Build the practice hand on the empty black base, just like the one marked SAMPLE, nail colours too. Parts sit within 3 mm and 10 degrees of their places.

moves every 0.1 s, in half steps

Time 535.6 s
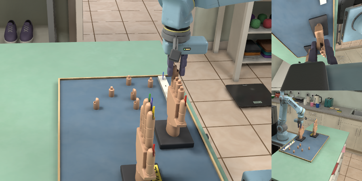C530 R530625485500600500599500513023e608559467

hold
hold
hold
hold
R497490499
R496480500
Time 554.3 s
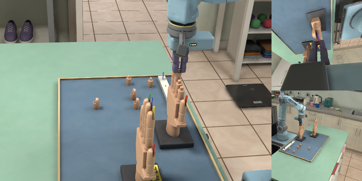C530 R532620480500600500599500516012e612558467

hold
hold
hold
hold
hold
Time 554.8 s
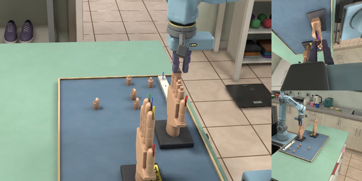C530 R532620480500600500599500516014e612558467

hold
R497494499
R496488500
R496472502
R497460508
R497460521500504500500
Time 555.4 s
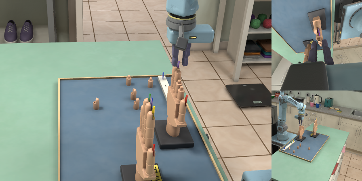C530 R531614481500600500599500515014e611558467

R492470536500508500500
R489484553500512500500
R487500568500514500503
R483520578500518500500
R481536583500518500500
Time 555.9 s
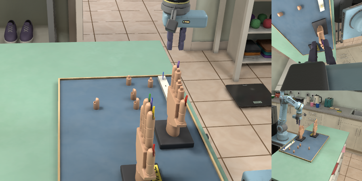C530 R528612496500600500600500504017e605559468

R482554585500518500500
R483570587500520500500
R483582589500520500500
R483586587500518500500
R484586584503518501500
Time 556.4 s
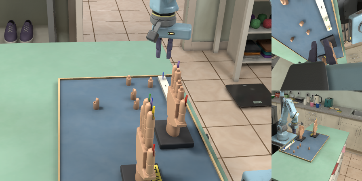C530 R524631519500600499599500486017e589564473

R484588584503520501500
R483580578500518500500
R485574573500516500500
R488556556501512502500
R493538538501508502500
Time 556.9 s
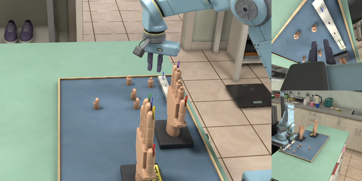C530 R520651540500600500596500471017e572573483

R495522522500504500500
R496512511500502500500
hold
R500502500
hold
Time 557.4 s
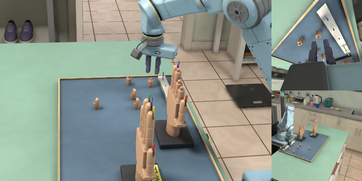C530 R520654543500600500595500469017e570575485

R500500500
hold
hold
R499510498500492500500
R501520497500484500500
R502526499
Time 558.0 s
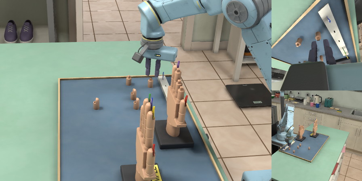C530 R520657542500600500597500476017e569575485

R500528500
R500520500
R504510498
hold
hold
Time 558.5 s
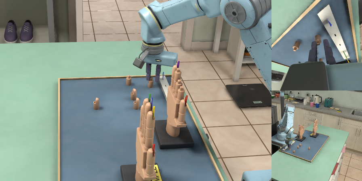C530 R520661542500600500597500476017e568576486

hold
R500500500500498500483
hold
R500500500500500500500
hold
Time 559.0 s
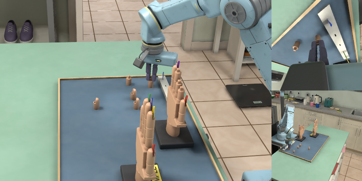C530 R520661542500600500597500476006e568576486

hold
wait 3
R500498500
R500494500
R500486500
R501476497
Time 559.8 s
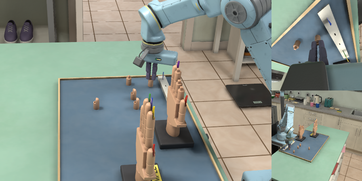C530 R520659542500600500597500476006e569576485

R503460488500498500500
R504444476500496500500
R509428456500492500500
R512418440500490500500
R516412424500488500500
